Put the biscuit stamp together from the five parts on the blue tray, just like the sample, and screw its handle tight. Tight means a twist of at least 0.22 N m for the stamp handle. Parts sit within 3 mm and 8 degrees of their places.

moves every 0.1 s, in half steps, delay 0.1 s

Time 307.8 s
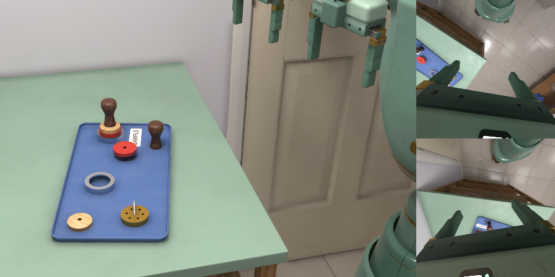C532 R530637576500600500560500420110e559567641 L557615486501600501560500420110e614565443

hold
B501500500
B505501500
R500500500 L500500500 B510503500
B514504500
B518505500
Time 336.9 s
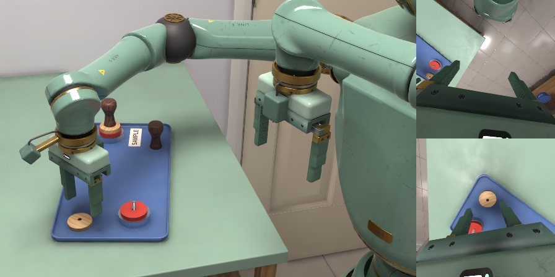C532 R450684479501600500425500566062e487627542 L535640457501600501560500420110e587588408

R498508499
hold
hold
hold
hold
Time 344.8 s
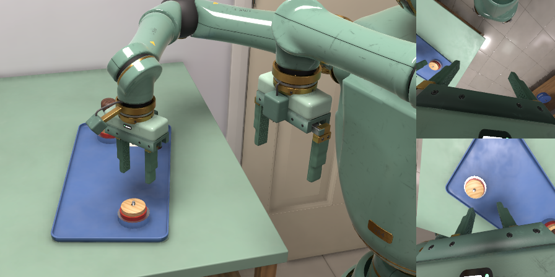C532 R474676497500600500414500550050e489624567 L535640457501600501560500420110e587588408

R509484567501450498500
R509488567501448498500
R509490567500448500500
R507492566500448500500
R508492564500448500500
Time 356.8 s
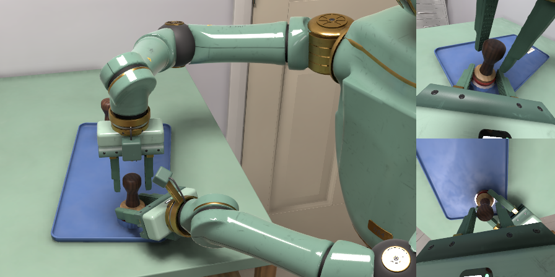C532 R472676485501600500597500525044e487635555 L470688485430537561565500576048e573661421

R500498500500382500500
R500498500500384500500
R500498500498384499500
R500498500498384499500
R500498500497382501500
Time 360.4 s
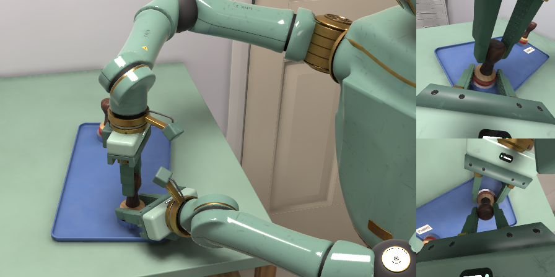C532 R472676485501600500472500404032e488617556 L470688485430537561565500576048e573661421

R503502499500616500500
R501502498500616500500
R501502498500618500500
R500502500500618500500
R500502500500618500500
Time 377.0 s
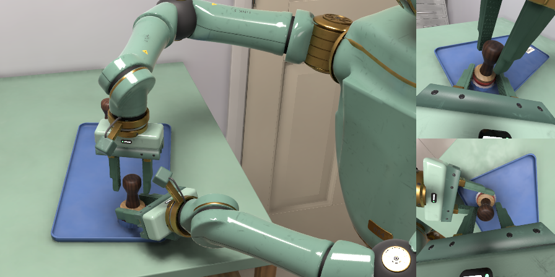C532 R472677484501600500400501499044e488620556 L470688485430537561565500576048e573661421

R500500500500384500500
R500498500500382500500
R502498501500382500500
R502498501500382500500
R500500500500382500500
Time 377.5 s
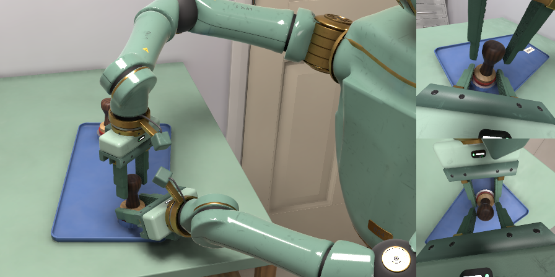C532 R472677484500600500456500410044e488617556 L470688485430537561565500576048e573661421

R500498500500394500500
R500498500500420500500
R502500501500450500500
R502500501500478500500
hold
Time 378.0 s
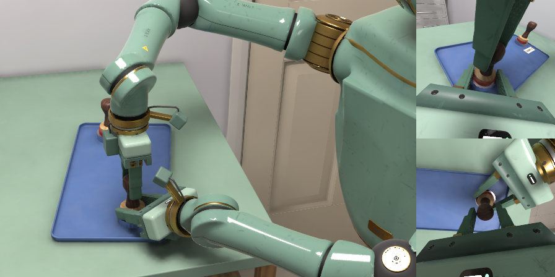C532 R472677484500600500537500407044e488615556 L470688485430537561565500576048e573661421

R500498500
hold
R500498500500500500460
R500500500500500500460
R502500501500500500467
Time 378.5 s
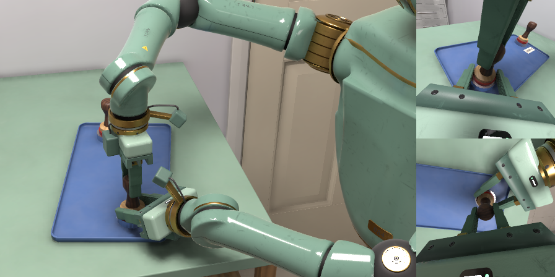C532 R472677485500600500540500408032e488614555 L470688485430537561565500576048e573661421

hold
R502500501500514500500
R502500501501536498500
R502500501501566498500
R503502499500594500500
R503502499500610500500
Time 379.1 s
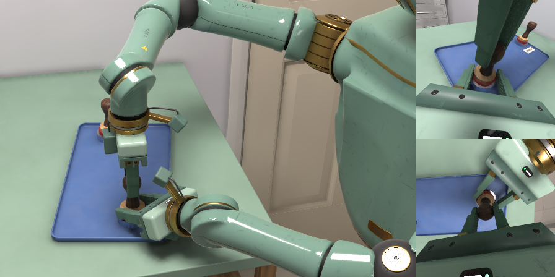C532 R472677485500600499513499401032e488615556 L470688485430537561565500576048e573661421

R501502498501614498500
R500502500501616498500
R503502499500616500500
R503502499500616500500
R503502499498616499500
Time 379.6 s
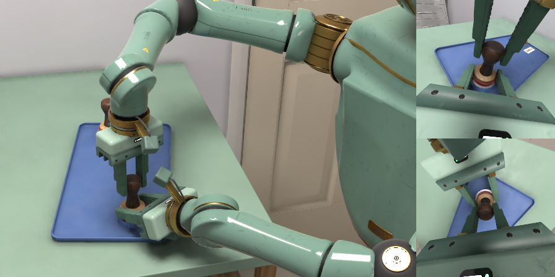C532 R472677485500600500420500440032e488618556 L470688485430537561565500576048e573661421

R501502498499614497500
R501502498499614497500
R501504498500616500500
R503504499500616500500
R501504498498616499500
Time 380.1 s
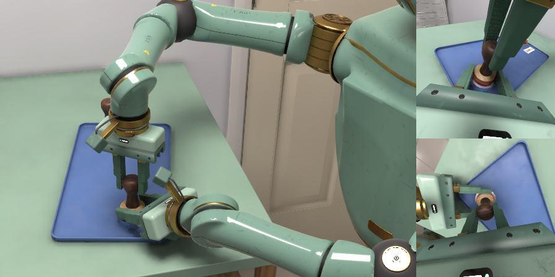C532 R472677485500600500410499544032e487622556 L470688485430537561565500576048e573661421

R501504498498616499500
R501504498499618497500
R501504498498616499500
R501504498500608500500
R500504500500598500500
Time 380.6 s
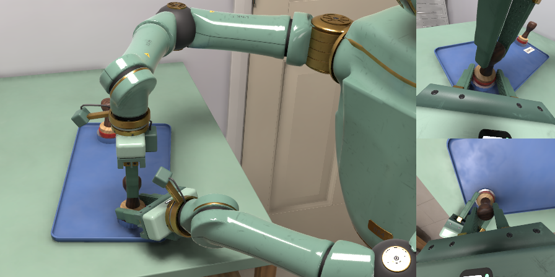C532 R472677485500600500508500600032e487627555 L470688485430537561565500576048e573661421

R500504500500584500500
R500504500500570500500
R500504500500556500500
R500504500500544500500
R500504500500532500500
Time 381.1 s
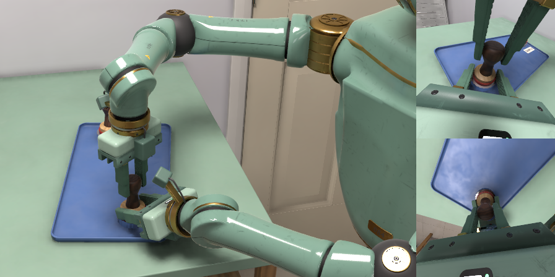C532 R472677485500600500565500576032e487630555 L470688485430537561566500575048e573661421

R500504500500518500500
R500504500500508500500
R500504500500506500500
R500504500500506500500
R500504500500506500500
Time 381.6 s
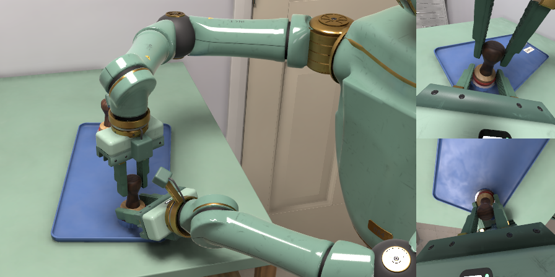C532 R472677484500600500576500565032e487631555 L470688485430537561566500575048e573661421

R500504500500506500500
hold
hold
hold
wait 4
R500500500500500500500 L500500500500500500500
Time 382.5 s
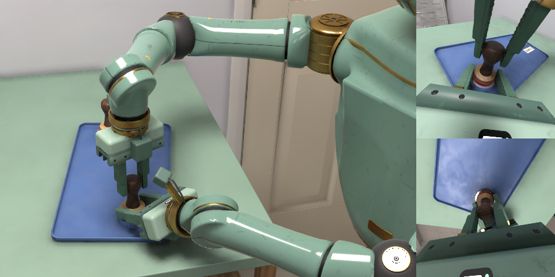C532 R472677484500600500578500563032e487631555 L470688485430537561566500575048e573661421

hold
hold
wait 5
R500500500500500500530 L500500500500500500524
hold
L502498501
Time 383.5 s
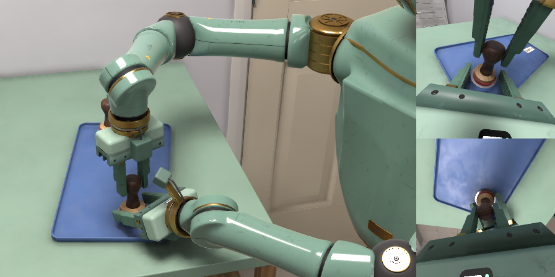C532 R472677484500600500578500562050e487631555 L470689485430537561566500575073e573662421

R502498501
R502496501 L503496499
R502488501 L509494491500498500500
R502474501 L520488484
R503450499 L537472470
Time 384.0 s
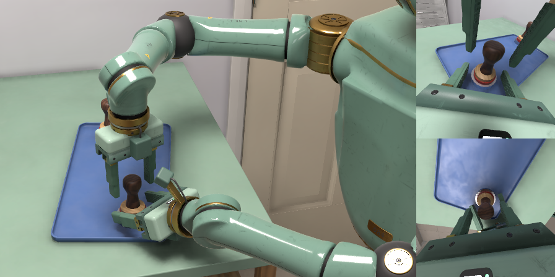C532 R472675485500600500578500562062e487630555 L471688484430537561565499576072e573661419

R503432499500502500500 L546458462
R503428499 L546450462
R502436501 L539450471
R502454501 L527460480
R500470500 L517474489
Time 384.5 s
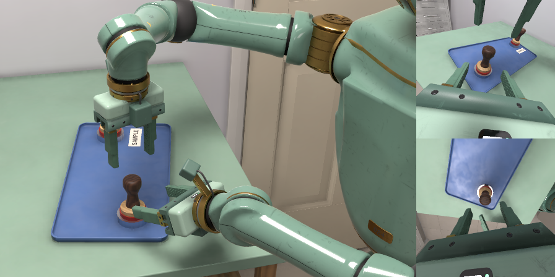C532 R472659485500600500579500562062e487621554 L482677475429537560565500576072e581656405

R500486500 L507486495
hold
hold
hold
hold
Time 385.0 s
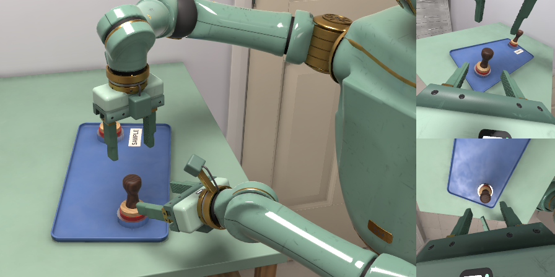C532 R472656484500600500579500562062e488619553 L483674474430537560565500576072e582655402

hold
hold
hold
hold
hold
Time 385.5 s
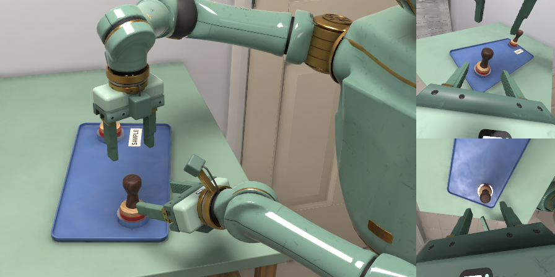C532 R472656484500600500579500562062e488619553 L483674474430537560565500576072e582655402

done
